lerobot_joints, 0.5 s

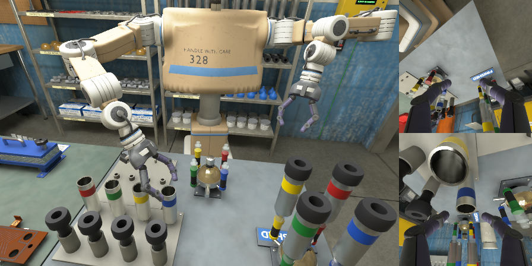R joints 80 36 -90 77 -49 8 -24, 521 -164 906, 24 52 -82, -91 42 0, 62, tips 0 -40 146, 0 39 146. L joints 109 57 -99 138 -72 -2 42, 343 249 1001, 27 -22 -94, 65 76 0, 54, tips 0 36 146, 0 -35 147. Torso joints 527. Base. Camera 950 -104 1357, -84 5 -54, 4 100 3
{"right_j1.pos": 80.0, "right_j2.pos": 35.6, "right_j3.pos": -90.4, "right_j4.pos": 76.9, "right_j5.pos": -49.4, "right_j6.pos": 7.6, "right_j7.pos": -24.4, "right_grip.pos": 50, "right_thumb_x.pos": 0.0, "right_thumb_y.pos": -39.8, "right_thumb_z.pos": 145.7, "right_index_x.pos": 0.0, "right_index_y.pos": 39.2, "right_index_z.pos": 146.1, "left_j1.pos": 109.0, "left_j2.pos": 56.7, "left_j3.pos": -98.6, "left_j4.pos": 138.2, "left_j5.pos": -71.9, "left_j6.pos": -2.4, "left_j7.pos": 42.1, "left_grip.pos": 43, "left_thumb_x.pos": 0.0, "left_thumb_y.pos": 35.6, "left_thumb_z.pos": 145.6, "left_index_x.pos": 0.0, "left_index_y.pos": -35.2, "left_index_z.pos": 146.5, "t1.pos": 527.4, "forward.pos": 0.0, "left.pos": 0.0, "turn_left.pos": 0.0}

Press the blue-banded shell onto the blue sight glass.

{"right_j1.pos": 76.5, "right_j2.pos": 34.3, "right_j3.pos": -91.5, "right_j4.pos": 73.6, "right_j5.pos": -46.0, "right_j6.pos": 7.5, "right_j7.pos": -27.2, "right_grip.pos": 36, "right_thumb_x.pos": 0.0, "right_thumb_y.pos": -30.9, "right_thumb_z.pos": 145.7, "right_index_x.pos": 0.0, "right_index_y.pos": 31.3, "right_index_z.pos": 146.1, "left_j1.pos": 109.0, "left_j2.pos": 56.7, "left_j3.pos": -98.6, "left_j4.pos": 138.2, "left_j5.pos": -71.9, "left_j6.pos": -2.4, "left_j7.pos": 42.1, "left_grip.pos": 43, "left_thumb_x.pos": 0.0, "left_thumb_y.pos": 36.3, "left_thumb_z.pos": 145.4, "left_index_x.pos": 0.0, "left_index_y.pos": -35.5, "left_index_z.pos": 146.6, "t1.pos": 527.4, "forward.pos": 0.2, "left.pos": -0.1, "turn_left.pos": 0.0}
